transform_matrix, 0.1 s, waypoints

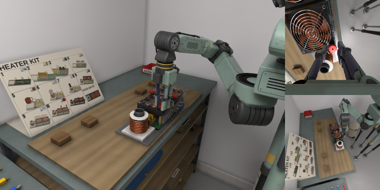R 533 60 131, 0 1 -100, -98 18 0, 30. Base. Camera 183 724 514, 50 -75 -42, -82 -57 4
matrix: -0.180 -0.984 -0.002 0.533 -0.984 0.180 0.005 0.060 -0.005 0.003 -1.000 0.131; gripper: 0.030
base: 0.000 0.000 0.000

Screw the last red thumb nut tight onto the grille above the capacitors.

matrix: 0.732 -0.681 0.001 0.533 -0.681 -0.732 0.007 0.060 -0.004 -0.006 -1.000 0.131; gripper: 0.029
